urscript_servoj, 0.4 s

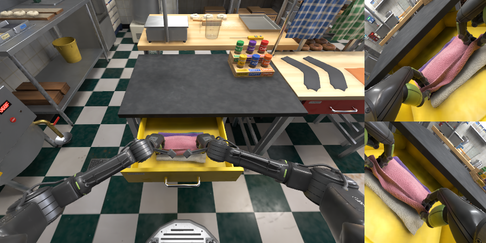R joints 40 33 -75 101 11 -64 65, 469 -90 757, 5 -1 -100, 99 17 4, 4, tips 17 41 123, 25 60 125, 7 61 125, -10 43 56, -22 42 51. L joints 28 32 -59 102 9 -64 52, 470 106 756, 5 0 -100, -98 17 -5, 6, tips 16 -41 123, 23 -63 125, 6 -61 124, -10 -43 56, -22 -42 51. Torso joints 445. Base. Head 0 50. Camera 100 0 1410, 64 0 -77, 0 -100 0
servoj([0.6956, 0.5793, -1.3090, 1.7640, 0.1910, -1.1147, 1.1429]) # right
rq_move(245) # right
set_thumb([0.017, 0.041, 0.123]) # right
set_index([0.025, 0.060, 0.125]) # right
set_middle([0.007, 0.061, 0.125]) # right
set_ring([-0.010, 0.043, 0.056]) # right
set_little([-0.022, 0.042, 0.051]) # right
servoj([0.4872, 0.5527, -1.0252, 1.7751, 0.1574, -1.1096, 0.9138]) # left
rq_move(239) # left
set_thumb([0.016, -0.041, 0.123]) # left
set_index([0.023, -0.063, 0.125]) # left
set_middle([0.006, -0.061, 0.124]) # left
set_ring([-0.010, -0.043, 0.056]) # left
set_little([-0.022, -0.042, 0.051]) # left
set_torso([0.445])
set_base([0.000, 0.000, 0.0000])
set_head([-0.0003, 0.8712])

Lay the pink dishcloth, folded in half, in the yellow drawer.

servoj([0.6942, 0.5828, -1.3111, 1.7700, 0.1899, -1.1177, 1.1454]) # right
rq_move(255) # right
set_thumb([0.018, 0.059, 0.116]) # right
set_index([0.022, 0.049, 0.121]) # right
set_middle([0.006, 0.050, 0.121]) # right
set_ring([-0.011, 0.043, 0.056]) # right
set_little([-0.021, 0.041, 0.051]) # right
servoj([0.4807, 0.5556, -1.0252, 1.7821, 0.1479, -1.1094, 0.9187]) # left
rq_move(255) # left
set_thumb([0.017, -0.056, 0.115]) # left
set_index([0.022, -0.052, 0.122]) # left
set_middle([0.006, -0.051, 0.120]) # left
set_ring([-0.010, -0.043, 0.057]) # left
set_little([-0.021, -0.042, 0.052]) # left
